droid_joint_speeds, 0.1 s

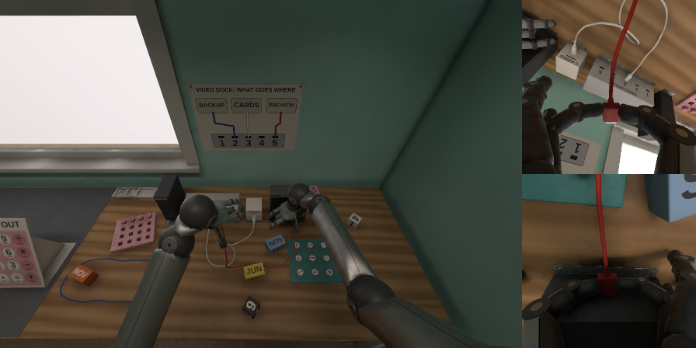R joints 28 2 -14 64 -36 -75 -50, 638 -115 789, 21 6 -98, -16 99 3, 15, tips 0 -19 128, 23 78 145, 0 14 131, -23 78 145. L joints 4 8 -17 124 -15 -96 -33, 526 141 975, 52 1 -85, -33 92 -19, 16, tips 0 20 129, 23 -77 145, 0 -14 131, -23 -77 146. Torso joints 823. Base. Head 0 44. Camera 130 -1 1554, 72 0 -69, 0 -100 0

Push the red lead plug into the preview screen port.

[-0.13, 0.03, 0.01, 0.15, -0.03, -0.02, 0.03, 1.00, 0.000, -0.085, 0.054, 0.000, 0.000, 0.000, 0.000, 0.120, 0.099, 0.000, 0.000, 0.000, 0.00, 0.00, 0.00, 0.01, 0.00, 0.00, 0.00, 0.99, 0.000, 0.000, 0.000, 0.000, 0.000, 0.000, 0.000, 0.000, 0.000, 0.000, 0.000, 0.000, 0.000, 0.000, 0.000, 0.00, 0.00, 0.00]
